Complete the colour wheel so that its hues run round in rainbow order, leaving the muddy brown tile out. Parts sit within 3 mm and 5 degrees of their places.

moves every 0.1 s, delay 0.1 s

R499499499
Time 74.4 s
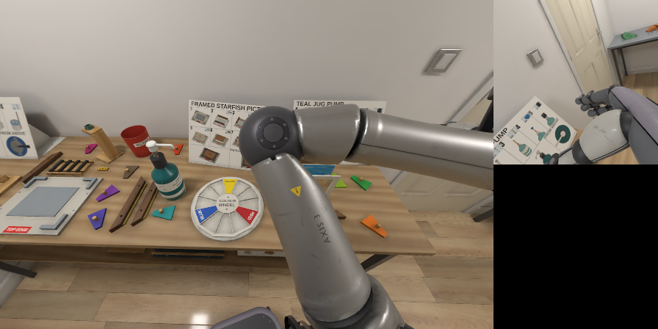C545 R600551329486534593599510511081t513490603i518589604m503590605r489590602e509536297

R499496499
R499490499e500491500
R499481500e500482500
R498472500e500475499
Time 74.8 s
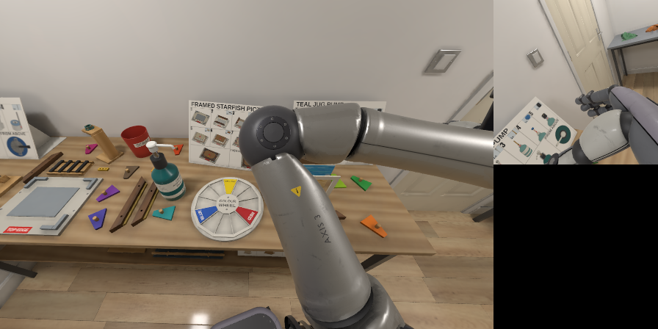C545 R600551329486534593599510511081t513490603i518589604m503590605r489590602e509537297

R498469499e499473498
R499471499e500474499
R499473499e500475500
R499475499e500475501
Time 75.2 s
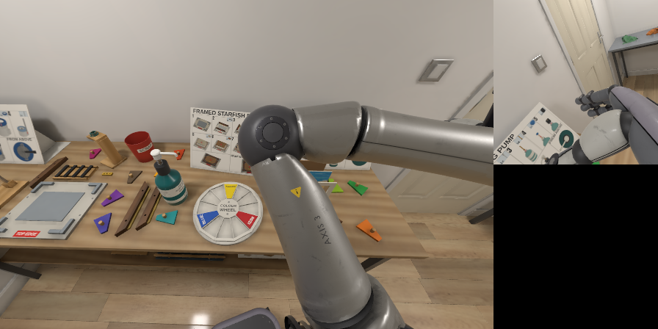C545 R600549330486534593599510511081t513490603i518589604m503590605r489590602e509537296

R499480499e500476502
R499488499e500484502
R499495499
hold
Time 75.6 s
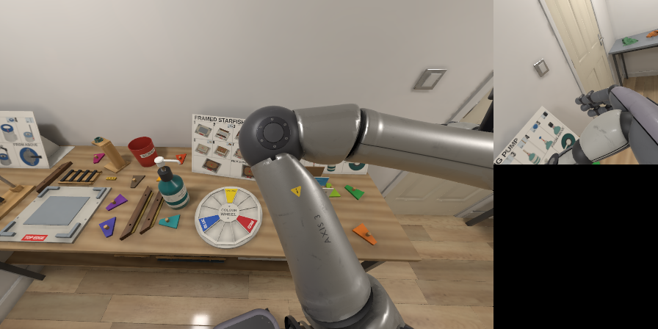C545 R600551329487534593599510511081t513490603i518589604m503590605r489590602e509536297

hold
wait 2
Rr500499500
Ri501500500r500485501
Ri502500500m501500500r501459492
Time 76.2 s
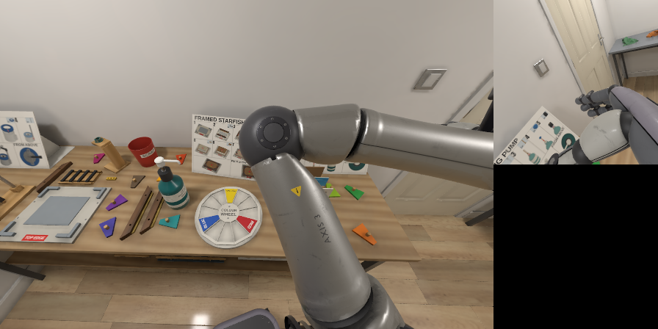C545 R600551329486534593599510511081t513490603i518589604m503590605r489589602e509536297

Rm502500500r502447467
Rr502461457
Rr502483465
Rr501497484
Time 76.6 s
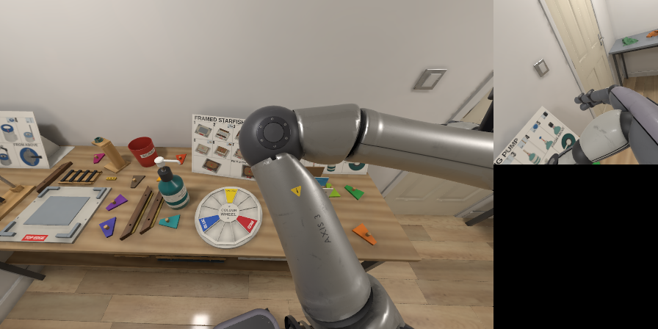C545 R600551329486534593599510511081t513490603i520589604m505590605r491534568e509536297

Rr500499494
Rr500500496
R499500500
R499504500500500502500r500501498
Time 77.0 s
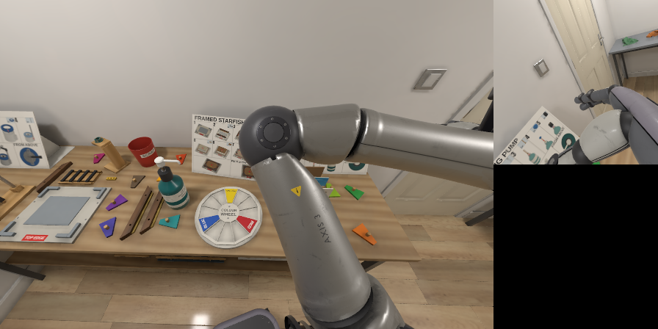C545 R600551329486534593599510511081t513489603i520589604m505590605r492533557e509536297

R499510501500500506500
R499517502500500510500
R498524503499500513500
R497531503499499517500
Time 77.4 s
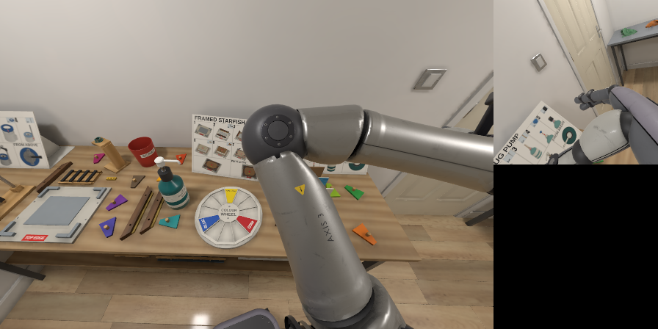C545 R600556330484533593598518511081t513489603i520589604m505590605r492534556e510536297

R495537503499499521500e513498505
R492543504499500526500e515498505
R489549504498501530500e516498506
R484554504497501533500e518497505
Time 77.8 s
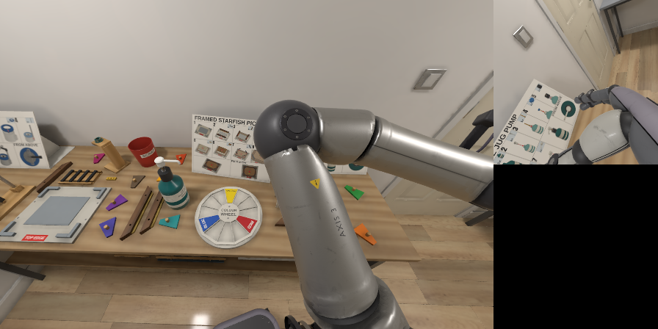C545 R598569332475529592589544511081t513489603i520589604m505590605r492534556e514535298

R478557503497501536500e521496504
R471559503496501540500e523496504
R463559503496501544500e524496504
R454558502494501548500e526497503
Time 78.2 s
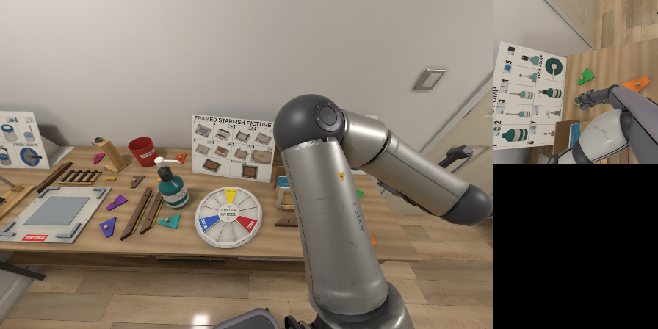C545 R590590333465518592560579507081t513489603i520589604m505590605r492534556e521534300

R445555501493501551500e527497503
R436549500492501553500
R427541499490500556500
R418531498488499558500
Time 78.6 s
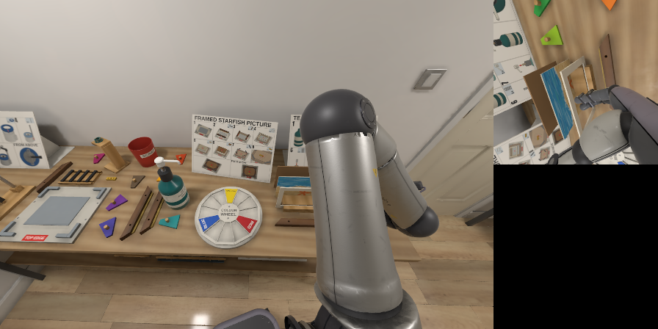C545 R570609334461501592501600499081t513489603i520589604m505590605r492534556e531533301

R411519497487497560500
R406505494485494561500e529501499
R403492490484488559500e529502499
R400482484484480552500e529502497
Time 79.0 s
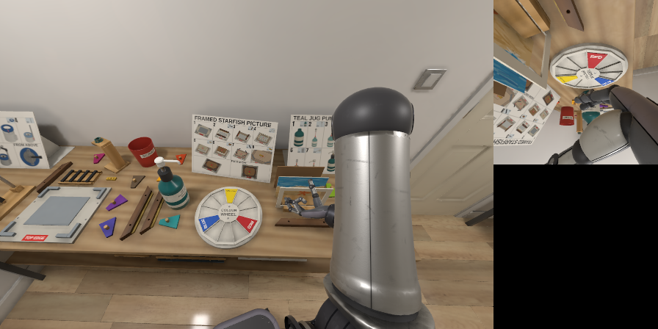C545 R539615333462487592434573483081t513489603i520589604m505590605r492534556e542532301

R398479475488469539500e529504497
R401483467495461521500e527503496
R411493464503459502500e523504496
R428505468511463487500e518502496
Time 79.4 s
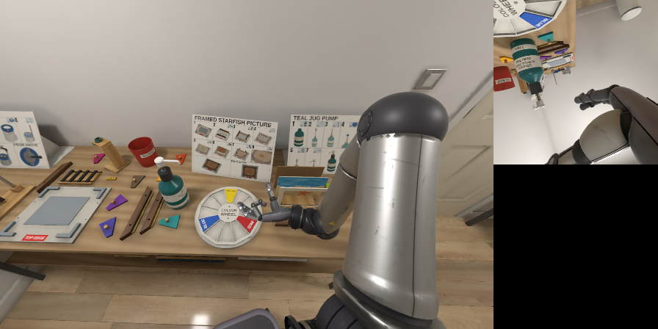C545 R503608323438478575423536447081t513489603i520589604m505590605r492534556e552533300

R444513476517468478500e514502497
R456516485522474474500e512501497
R465514496526479473500e511501497
R471510505530483473500e511501496
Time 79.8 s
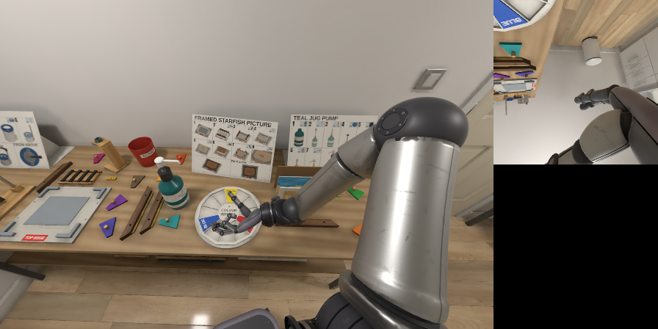C545 R482613314411485543458564435081t513489603i520589604m505590605r492534556e558534299

R475503515533487474500e511501496
R479496524535491476500e510501496
R483491530537495477500e509502498
R488490533538496477500
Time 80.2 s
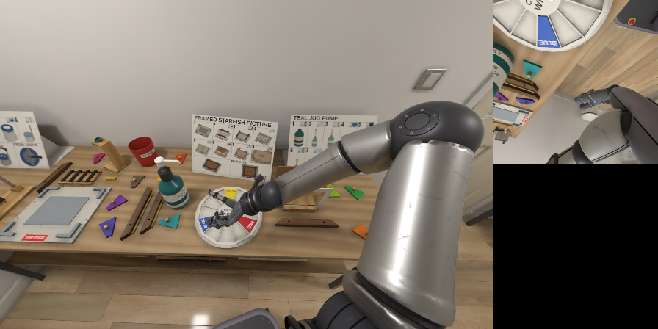C545 R473614320403500525491593464081t513489603i520589604m505590605r492534556e562535297

R493493532538497476500e504507504
R498499530537496475500e503512507
R502503527536495474500e502516510
R505505524534494473500e499516511
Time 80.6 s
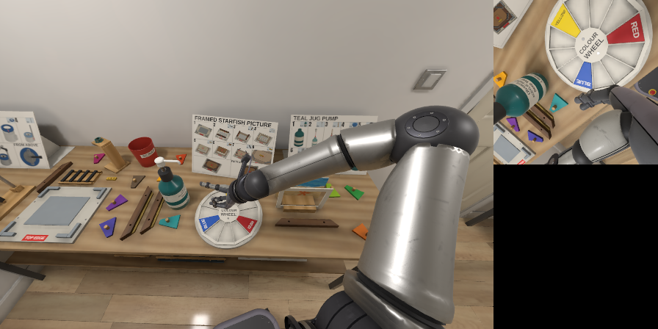C545 R471613331404517524520597510081t513489603i520589604m505590605r492534556e563537298

R506504523531495473500e498517512
R508500522529496473500e497517512
R509496521527498474500e497516511
R510492520526499475500e497515510
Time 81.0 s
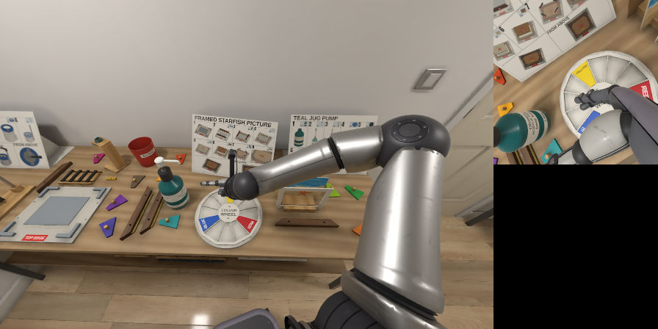C545 R474615339412538528547575546081t513489603i520589604m505590605r492534556e562542302

R511490519523501477500e497515509
R512488517521502479500e498514507
R512487515519503480500e498514507
R513486513516503481500e498513506
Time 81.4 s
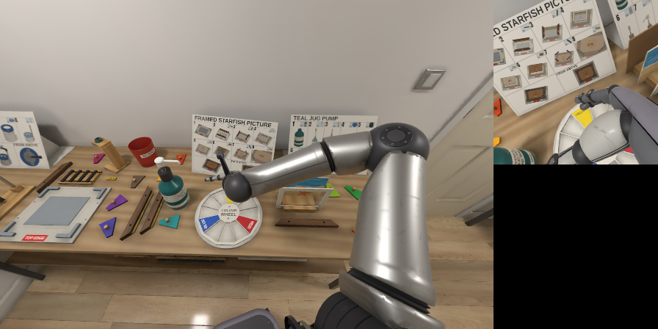C545 R478612347425552541565543563081t513489603i520589604m505590605r492534556e562547305

R512486511514504483500e498510505
R512486509512505485500e498508504
R511487507511505487500e498509504
R510488506509505488500e499508504
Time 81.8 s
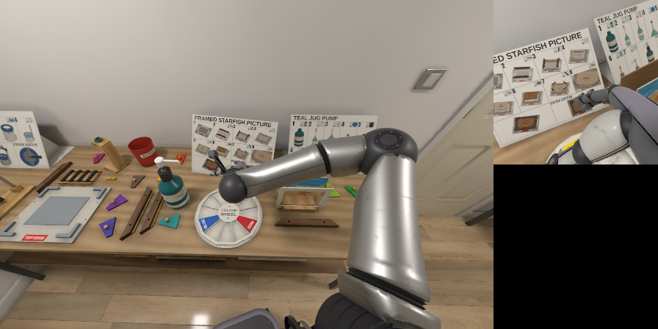C545 R483607351439558554574518565081t513489603i520589604m505590605r492534556e561551307

R509490505507504490500e499507503
R507492503505504492500e499504502
R506493502504503494500e500503501
R504495500503502496500e500503501
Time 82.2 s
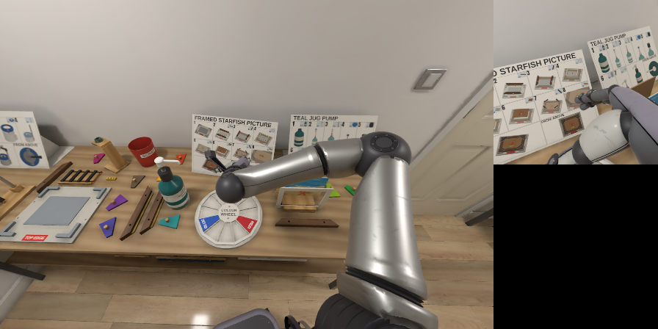C545 R487604353449560562579504562081t513489603i520589604m505590605r492534556e561554308

R502497500502501498500e500503501
hold
hold
R499499499
hold
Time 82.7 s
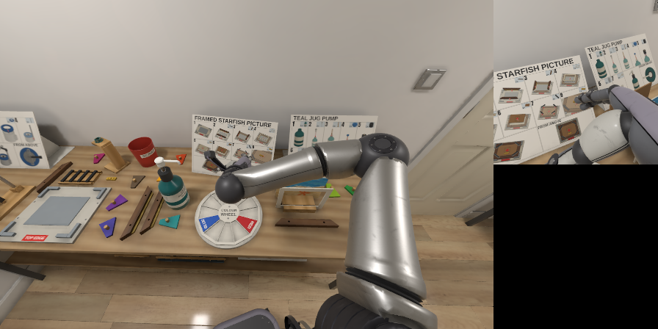C545 R488603354451559564579500561081t513489603i520589604m505590605r492534556e561555309

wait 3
R498499498
hold
hold
R499499499
hold
hold
B500501500
R499499499 B500506498
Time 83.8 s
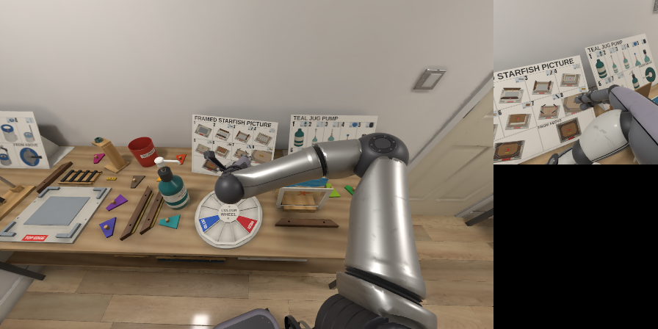C545 R488603353451559564579500561081t513489603i520589604m505590605r492534556e561555309

B500513495
B499522492
B499530490
B499537487
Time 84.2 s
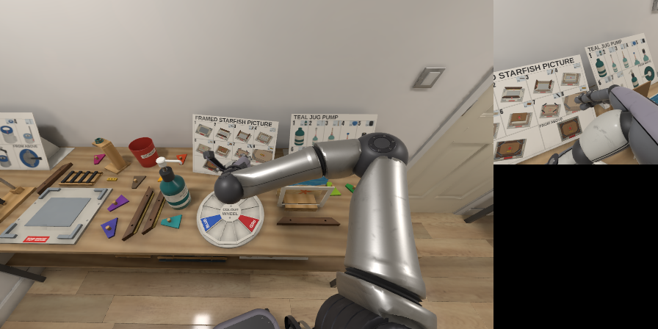C545 R487603353451559564579501561081t513489603i520589604m505590605r492534556e559555308

B500543485
B500550482
B500555480
B499560479
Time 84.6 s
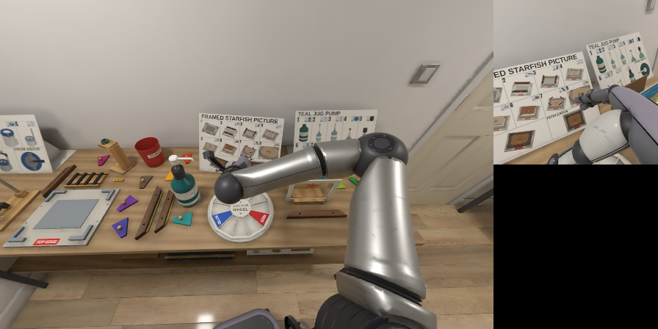C545 R487603353451559564579500561081t513489603i520589604m505590605r492534556e560555308

B499564478
B500567476
B500569475
B500571475
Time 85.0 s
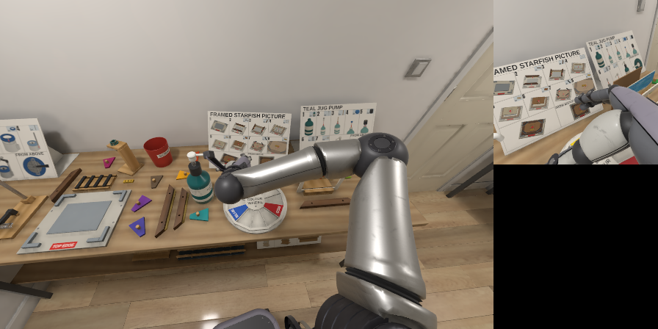C545 R488603353451559564579500561081t513489603i520589604m505590605r492534556e560555309

B500571475
B499570475
B499569476
B500567477
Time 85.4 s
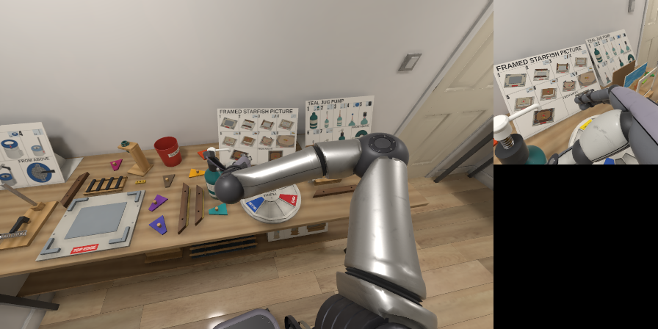C545 R488603353451559564579500561081t513489603i520589604m505590605r492534556e561555309

B500564478
B499560479
B499554480
B500549482
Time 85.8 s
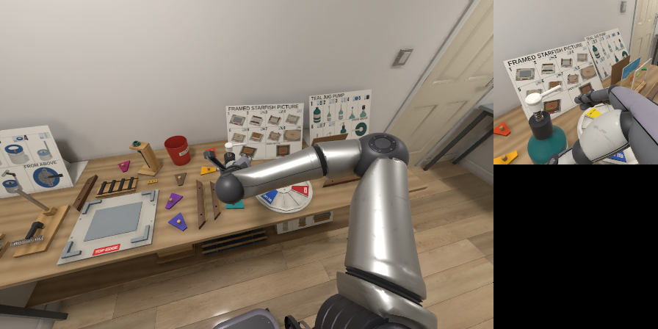C545 R488603353451560564579500561081t513489603i520589604m505590605r492534556e561555309

B500543485
B500536488
B499528490
B499521492
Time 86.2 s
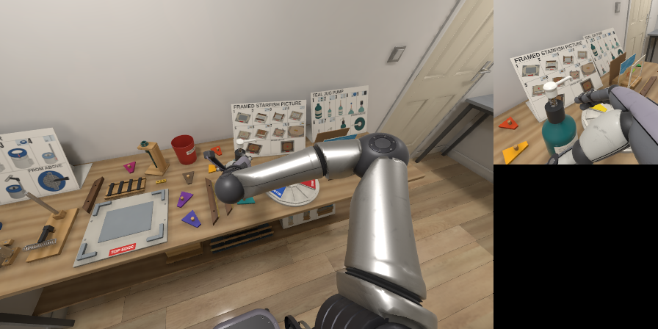C545 R488603353451560564579500561081t513489603i520589604m505590605r492534556e561555309

B500513495
hold
hold
hold
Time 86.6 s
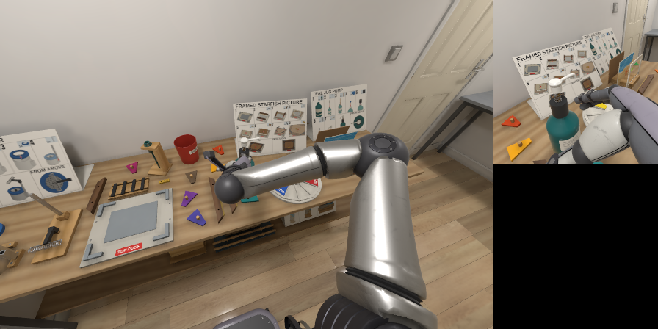C545 R488603354451559564579500561081t513489603i520589604m505590605r492534556e561555309

hold
hold
hold
hold
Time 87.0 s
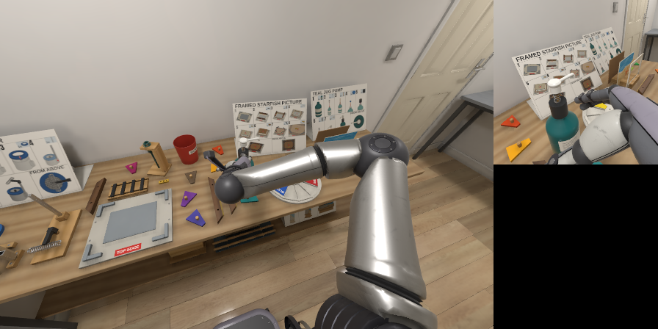C545 R488603353451559564579500561081t513489603i520589604m505590605r492534556e561555309

hold
R494506493t500508501i500489501m500492500
R487513487500501500500t500512501i500485501m500488500
R475526476498503498500t500512501i500487501m500488500
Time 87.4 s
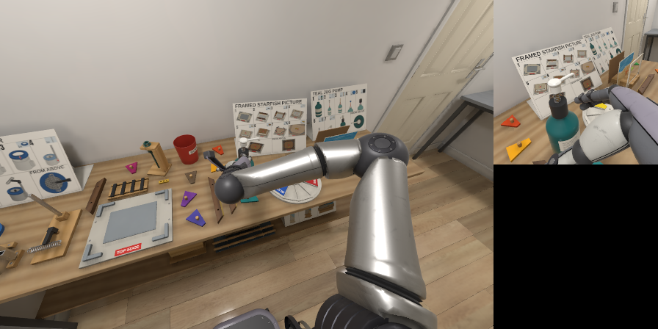C545 R488603353451559564579500561081t513491604i520587605m505588605r492534556e560555309

R466536468495504496500t500512500i500489500m500488500
R460543462492505494500t500512500i500489500m500488500
R458546459491505493500t500513500i500490500m500488500e432520509
R457547458490505493500t500512500i500489500m500488500e425512500
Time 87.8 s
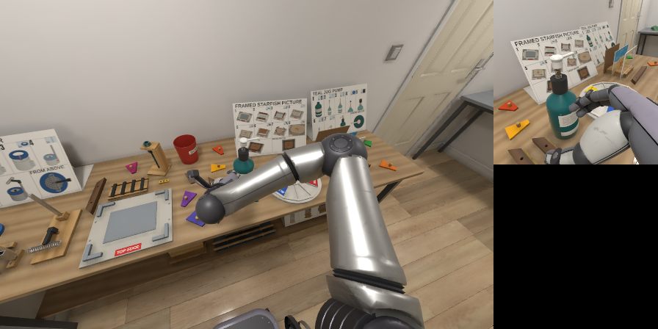C545 R478615343456564563582500557052t513506605i520569606m505572605r492534556e544559314

R458548458490505493500t500510500i500494500m500495500e423507491
R458548459490505494500t500503500i500495500m500495500e427511485
R459548459492505495500t500503500m500496500
R461548460494505497500t500503499i500496499m500497499
